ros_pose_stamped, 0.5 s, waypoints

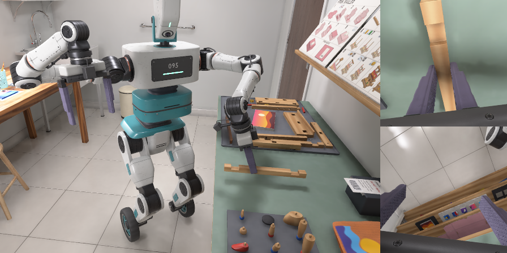R 313 -394 1024, 14 3 -99, -26 97 0, 128. L 590 96 810, 21 27 -94, -78 63 0, 23. Base. Camera 1152 -564 1379, -75 49 -44, 54 84 3
right_pose: {position: {x: 0.3130, y: -0.3937, z: 1.0236}, orientation: {x: -0.130, y: 0.989, z: 0.008, w: 0.070}}
right_gripper: {position: 0.1280}
left_pose: {position: {x: 0.5896, y: 0.0958, z: 0.8099}, orientation: {x: -0.425, y: 0.889, z: 0.076, w: 0.155}}
left_gripper: {position: 0.0234}
base: {forward: 0.0000, left: 0.0000, turn_left: 0.000}

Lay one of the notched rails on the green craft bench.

right_pose: {position: {x: 0.3129, y: -0.3937, z: 1.0236}, orientation: {x: -0.130, y: 0.989, z: 0.008, w: 0.070}}
left_pose: {position: {x: 0.5909, y: 0.0966, z: 0.7962}, orientation: {x: -0.425, y: 0.889, z: 0.076, w: 0.155}}
left_gripper: {position: 0.0004}
